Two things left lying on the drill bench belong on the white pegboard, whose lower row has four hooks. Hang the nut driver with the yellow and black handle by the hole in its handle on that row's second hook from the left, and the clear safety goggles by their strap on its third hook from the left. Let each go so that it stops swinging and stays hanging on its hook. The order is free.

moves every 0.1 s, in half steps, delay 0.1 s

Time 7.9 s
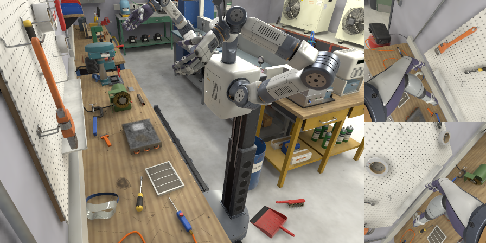C533 R433563592471542414416533544096t515488623i521606624m504606625r487607622l472604602e505590673 L496564459412536531514457589096t515512623i521394624m504394625r487393622l472396602e610572439

hold
B500500503
B500499510
B500499520
B500498530
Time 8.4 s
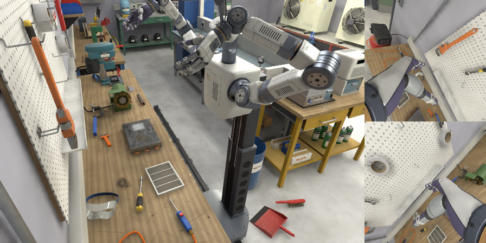C533 R432563588473542413415532542096t515488623i521606624m504606625r487607622l472604602e502590671 L498564458411536528511457590096t515512623i521394624m504394625r487393622l472396602e613572440

B500497540
B500496549
B500496557
B499495565
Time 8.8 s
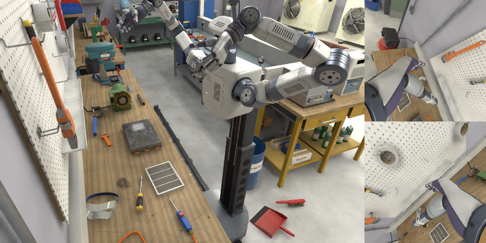C533 R428563570486542410410532529096t515488623i521606624m504606625r487607622l472604602e485590662 L512564450408536515498457590096t515512623i521394624m504394625r487393622l472396602e628572449

B499495570
B499495575
B498495578
B498494580
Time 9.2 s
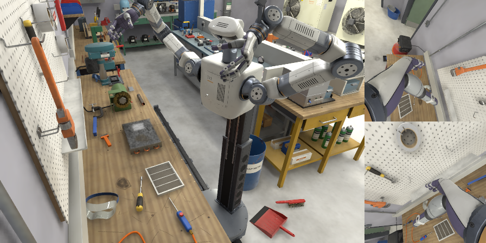C533 R427563541506542409406533509096t515488623i521606624m504606625r487607622l472604602e463590644 L535564442407536495479457588096t515512623i521394624m504394625r487393622l472396602e649572467

B498494581
B497494581
B497495579
B497495577
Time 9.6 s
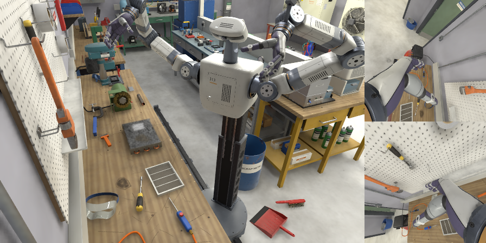C533 R434563511527542413406533486096t515488623i521606624m504606625r487607622l472604602e444590619 L562564441411536473458457580096t515512623i521394624m504394625r487393622l472396602e667572492

B497496572
B497496566
B497497560
B497498552
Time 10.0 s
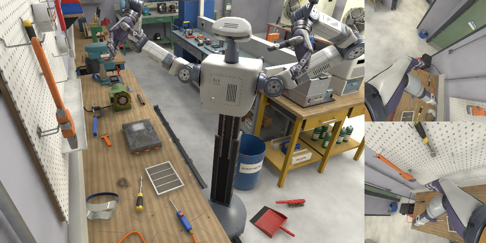C533 R446563487544542421411532468096t515488623i521606624m504606625r487607622l472604602e434590595 L586564445418536455443457570096t515512623i521394624m504394625r487393622l472396602e678572516

B498498542
B498498534
B498499524
B499499514
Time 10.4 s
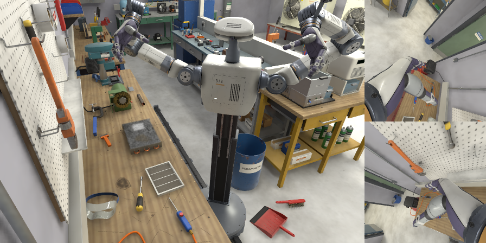C533 R454563476552542426415532458096t515488623i521606624m504606625r487607622l472604602e431590582 L598564449423536447436457564096t515512623i521394624m504394625r487393622l472396602e681572529

hold
hold
hold
hold
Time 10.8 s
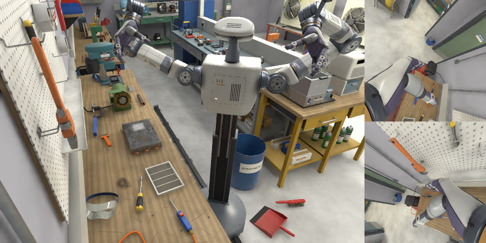C533 R454563475553542426415533458096t515488623i521606624m504606625r487607622l472604602e430590581 L598564449424536446435457563096t515512623i521394624m504394625r487393622l472396602e682572530

hold
R500508500501498503500t500509501i500491501m500491500r500491500l500493504
R497522501500494507500t500512501i500488501m500488500r500488500l500491505
R492542502502488513500t500513501i500486501m500488500r500488500l500491504
R486560504503484518500t500512500i500489500m500488500r500488500l501490504
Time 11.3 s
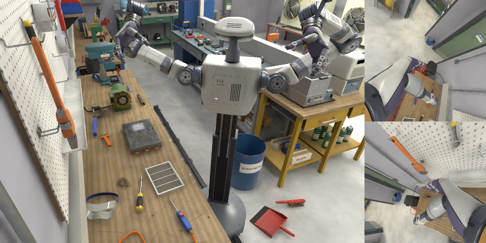C533 R454566476554544428416530455084t515498624i521595626m504597625r488597622l472597606e429594581 L598564449424536446435457563096t515512623i521394624m504394625r487393622l472396602e682572530

R482578503506480522500t500512500i500489500m500488500r500488500l501492503
R482590503506476526500t500512500i500490500m500488500r500488500l500485502
R482594503504474528500t500512500i500489500m500488500r500488500
R482594503504476528500t500510500i500495500m500498500r500495500l500495499
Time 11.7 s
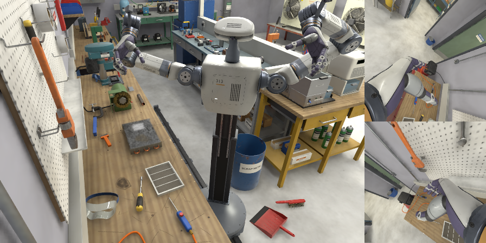C533 R450583477556555438420517443056t515512624i521582626m504583625r488583622l473583610e423612579 L598564449424536446435457563096t515512623i521394624m504394625r487393622l472396602e682572530

R484594504507476527500t500501500i500496500m500496500r500496500l500501499
R484596504507474527500t500501500i500497500r500498500l500499500
R482594503506474529500t501516497i500488498m500492499
R480594502506476529500t500501500i500498500m500499500l500498500e508590486
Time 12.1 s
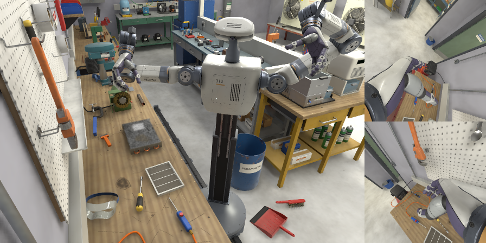C533 R447604478554568450429504430045t515517624i521576626m504577625r488577622l472580609e422634573 L598564449424536446435457563096t515512623i521394624m504394625r487393622l472396602e682572530

R478594501506476529500t500498500i500502500m500499500
R478596501506476529500
R476594502506474529500
R474594501504474528500
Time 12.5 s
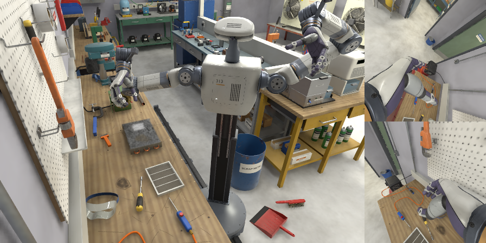C533 R442624479545581462443494418042t515519624i521575625m504575625r488576622l472578609e426651572 L598564449424536446435457563096t515512623i521394624m504394625r487393622l472396602e682572530

R470594499504476528500
R469594498506476529500
R467594497506476529500
R465594496506474529500
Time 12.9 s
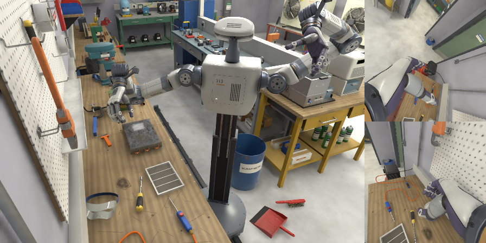C533 R435644479534590473461487409043t515518624i521575625m504575625r488576622l472578609e431663574 L598564449424536446435457563096t515512623i521394624m504394625r487393622l472396602e682572530

R463594497504474528500
R461596496504474528500
R459596495506476529500
R457596494506476529500
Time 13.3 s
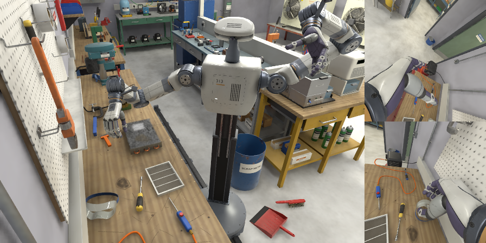C533 R427665478519596481481485403043t515518624i521575625m504575625r488576622l472578609e435669577 L598564449424536446435457563096t515512623i521394624m504394625r487393622l472396602e682572530

R455596494504476528500
R453596493504474528500
R451598492506474529500
R451596492505476531500
